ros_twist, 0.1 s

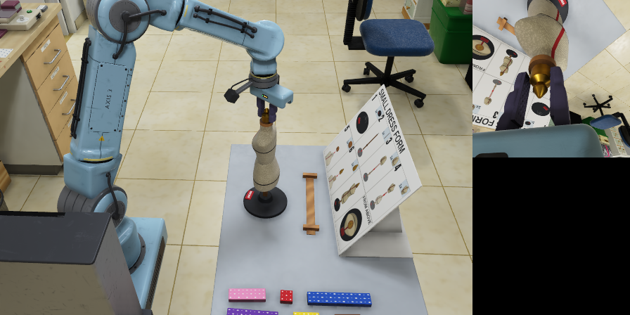R 341 -360 321, 0 0 -100, 64 77 0, 26. Base. Camera -571 -373 971, 75 7 -66, 7 -100 -3

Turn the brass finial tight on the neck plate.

twist: {linear: {x: 0.000, y: 0.000, z: 0.000}, angular: {x: 0.00, y: 0.00, z: 0.00}}
gripper: {position: 0.000}
cmd_vel: {linear: {x: 0.000, y: 0.000}, angular: {z: 0.00}}
